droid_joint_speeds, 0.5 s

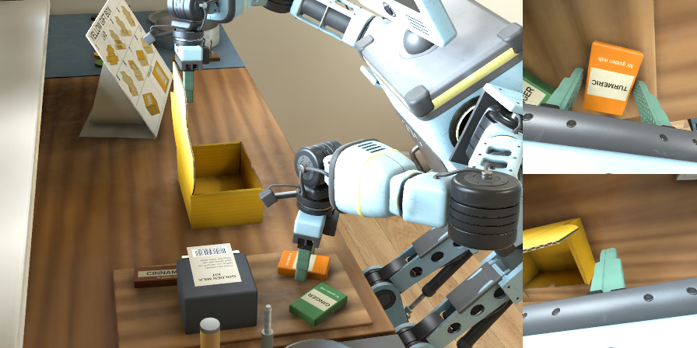R joints 149 38 -106 83 -66 85 -139, 594 -220 158, 4 15 -99, 3 -99 -14, 0. L joints 142 61 -111 126 91 -77 39, 441 265 23, 8 -3 -100, -42 -91 -1, 69. Torso joints 296. Base. Camera 768 1348 823, -19 -86 -48, -98 20 2

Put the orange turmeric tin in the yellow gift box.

[0.00, 0.00, 0.00, 0.00, 0.00, 0.00, 0.00, 1.00, 0.04, 0.01, 0.05, 0.00, 0.07, -0.06, -0.01, 0.53, 0.000, 0.000, 0.000, 0.000]
